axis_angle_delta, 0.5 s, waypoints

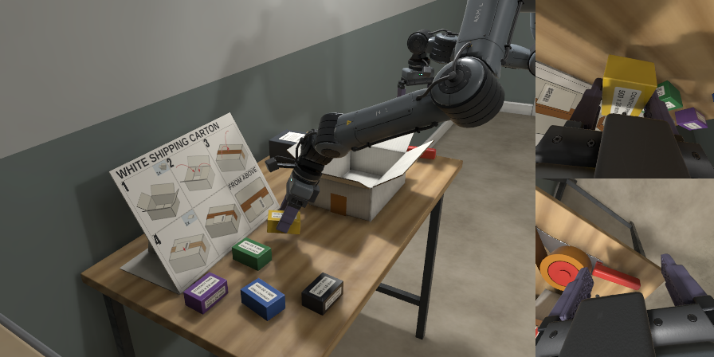R 323 -224 162, 0 0 -100, -70 -71 0, 94. L 396 501 61, 34 26 -90, -54 84 4, 56. Camera -152 1310 659, 53 -73 -44, -82 -57 -5

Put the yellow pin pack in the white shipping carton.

right position: 0.0 0.0 0.0
left position: -0.1 -6.5 13.4; rotation: 0.29 -0.33 0.90 24.7; gripper: 4.2
